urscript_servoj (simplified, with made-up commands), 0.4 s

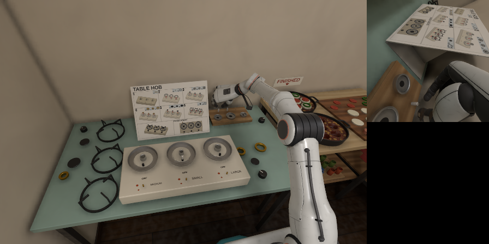R joints 12 45 60 31 60 -137, 879 -50 75, 51 -15 -85, 27 96 -1, 7, tips 21 46 177, 22 87 178, 9 62 106, -14 57 93, -30 56 85. Torso joints 373. Base. Camera 24 366 762, 73 -15 -67, -20 -98 0
servoj([0.2136, 0.7938, 1.0474, 0.5333, 1.0552, -2.3850])
rq_move(241)
set_thumb([0.021, 0.046, 0.177])
set_index([0.022, 0.087, 0.178])
set_middle([0.009, 0.062, 0.106])
set_ring([-0.014, 0.057, 0.093])
set_little([-0.030, 0.056, 0.085])
set_torso([0.373])
set_base([0.000, 0.000, 0.0000])

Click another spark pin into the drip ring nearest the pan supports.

servoj([0.2143, 0.8145, 1.0778, 0.5776, 1.0146, -2.4226])
set_thumb([0.022, 0.046, 0.177])
set_middle([0.009, 0.061, 0.105])
set_base([0.000, 0.000, -0.0001])
